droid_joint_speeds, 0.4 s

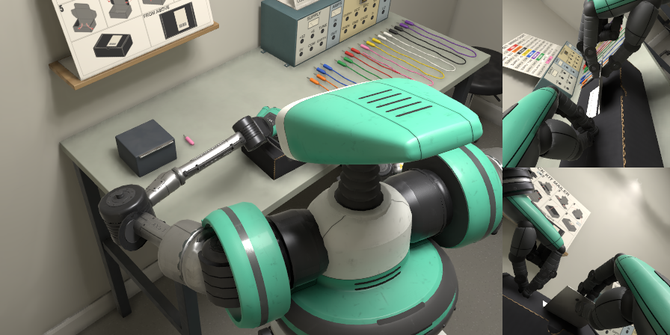R joints 49 79 -77 132 -61 -50 124, 506 -186 965, 85 23 -48, 46 12 88, 0, tips 16 40 124, 24 53 125, 7 53 125, -10 42 57, -22 41 52. L joints 79 29 -81 104 39 -42 26, 539 -98 935, 39 -19 -90, -47 81 -37, 0, tips 13 -46 122, 23 -50 125, 7 -53 126, -10 -42 58, -22 -41 53. Torso joints 231. Base. Camera -447 402 1862, 67 -29 -68, -40 -92 0

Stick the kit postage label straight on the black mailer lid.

[0.03, 0.00, 0.03, 0.01, 0.07, 0.03, -0.04, 1.00, 0.000, 0.000, 0.000, 0.000, 0.000, 0.000, 0.000, 0.000, 0.000, 0.000, 0.000, 0.000, 0.000, 0.000, 0.000, 0.00, 0.00, 0.00, 0.00, 0.00, 0.00, 0.00, 1.00, 0.000, 0.000, 0.000, 0.000, 0.000, 0.000, 0.000, 0.000, 0.000, 0.000, 0.000, 0.000, 0.000, 0.000, 0.000, 0.000, 0.000, 0.000, 0.000]
